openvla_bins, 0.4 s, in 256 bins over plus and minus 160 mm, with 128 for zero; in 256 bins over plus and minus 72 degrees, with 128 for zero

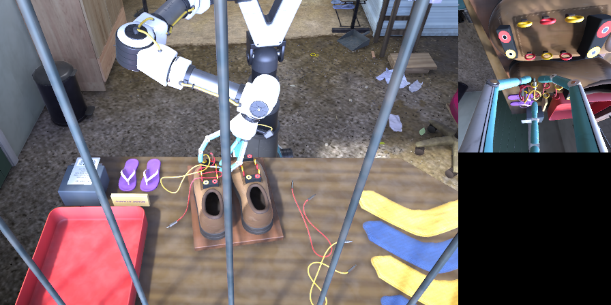R -30 39 1253, -43 69 58, -42 41 -81, 48, tips 0 -16 200, 13 8 199, -52 30 200. Base. Camera 1835, -2 -69 -72

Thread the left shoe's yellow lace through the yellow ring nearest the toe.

127 129 129 128 128 128 70 128 128 128 128 127 129 128 128 128 128 128 128
